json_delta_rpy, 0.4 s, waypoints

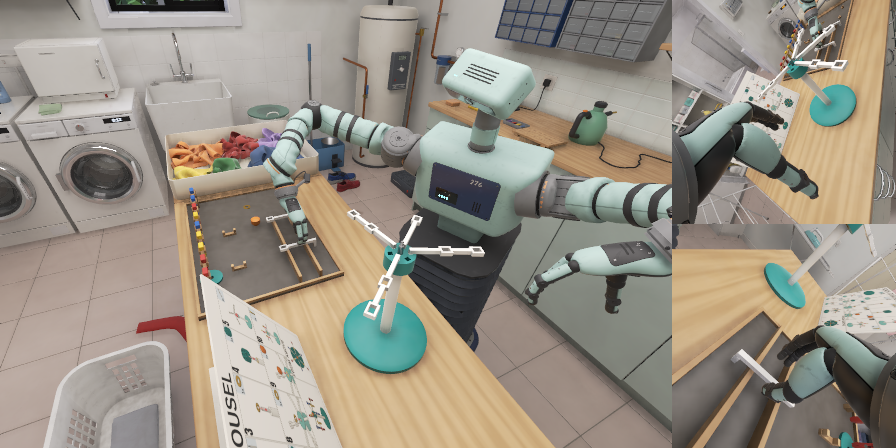R 460 -303 67, 0 1 -100, 42 91 1, 36, tips 13 15 104, 18 63 105, 3 64 105. L 503 294 309, 1 1 -100, -47 88 0, 81, tips 13 10 103, 18 -89 104, 3 -90 105. Base. Camera 935 231 647, -61 -51 -60, -66 75 2

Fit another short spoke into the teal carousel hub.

{"right": {"position": {"x": 0.4, "y": 0.4, "z": -22.5}, "rotation": {"roll": -0.6, "pitch": -0.2, "yaw": 0.0}, "grip": 0.29, "thumb": {"thumb_x": 0.1, "thumb_y": 7.4, "thumb_z": 0.0}, "index": {"index_x": 0.0, "index_y": -6.2, "index_z": 0.0}, "middle": {"middle_x": 0.0, "middle_y": -7.2, "middle_z": 0.0}}, "left": {"position": {"x": -0.1, "y": 0.0, "z": 0.1}, "thumb": {"thumb_x": 0.0, "thumb_y": -0.1, "thumb_z": 0.0}}, "base": {"forward": 0.0, "left": -0.1, "turn_left": 0.0}}
